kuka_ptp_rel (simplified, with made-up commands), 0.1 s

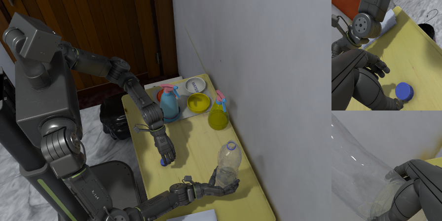R joints 14 41 -41 78 96 34 43, 601 -307 804, 84 54 1, 54 -84 0, 77, tips 14 -8 103, 18 83 106, 3 79 105, -11 79 103, -23 85 87. L joints 44 12 -77 96 49 -58 -5, 386 -129 767, 0 0 -100, -17 98 0, 50, tips 13 -8 104, 17 -71 105, 3 -71 105, -11 -72 102, -23 -73 92. Torso joints 693. Base. Camera 316 -849 2083, 9 58 -81, 96 -26 -8

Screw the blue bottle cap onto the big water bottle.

R: GRIP(61.4)
L: PTP_REL {A1 -0.63, A2 -0.21, A3 -0.32, A4 -1.23, A5 -0.26, A6 1.08, A7 -0.71}
L: GRIP(49.5)
